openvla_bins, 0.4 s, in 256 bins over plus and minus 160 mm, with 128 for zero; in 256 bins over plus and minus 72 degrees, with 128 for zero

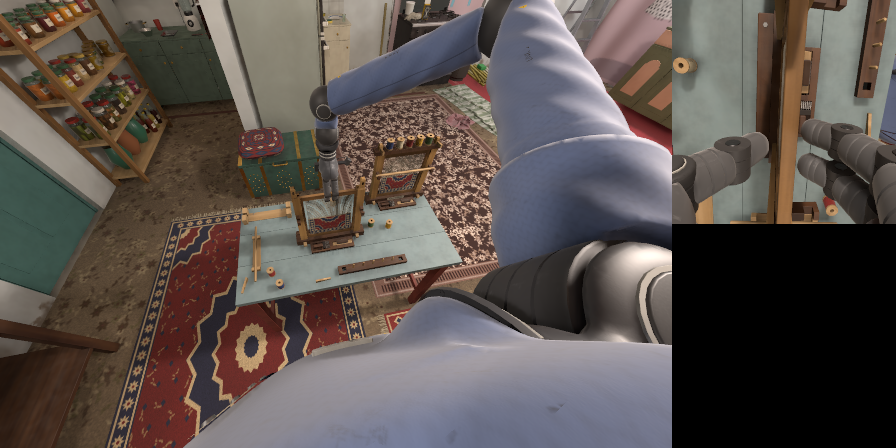R -27 -128 922, 1 61 79, 19 78 -60, 24, tips 0 -24 177, 15 23 178, -15 22 178. Base. Head -23 53. Camera 994, 0 -59 -81

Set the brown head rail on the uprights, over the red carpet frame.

146 120 91 128 128 128 101 128 114 128 128 142 128 128 143 128 128 128 128 128 128
